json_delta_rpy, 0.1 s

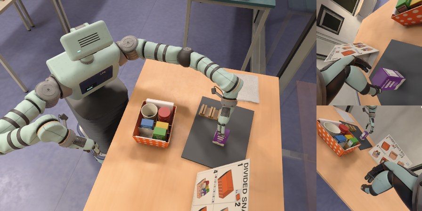R 499 -221 193, 0 0 -100, 76 64 0, 14, tips 13 26 104, 17 53 105, 4 53 105. L 749 280 138, 23 11 -97, -44 90 0, 53, tips 13 -7 104, 18 -72 105, 3 -72 105. Base. Camera 957 -244 1023, -45 35 -82, 64 77 -2

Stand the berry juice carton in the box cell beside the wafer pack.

{"left": {"position": {"x": -0.1, "y": -0.9, "z": -8.0}, "grip": 0.66}}
